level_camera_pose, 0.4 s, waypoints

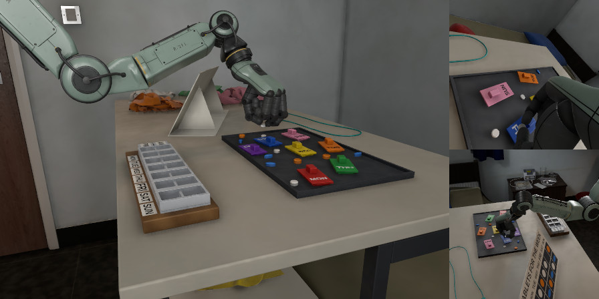R 93 185 808, -5 100 5, 78 7 -62, 0, tips 22 41 129, 24 67 131, 8 53 81, -13 50 72. Base. Camera 230, -1 29 96, 100 3 0
R523546452495600505578507438000t500500500i500500500m500500500r500500500 B500500500

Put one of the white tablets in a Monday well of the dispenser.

R508543440495600501593505465000t501506497i501494497m500501495r500501495
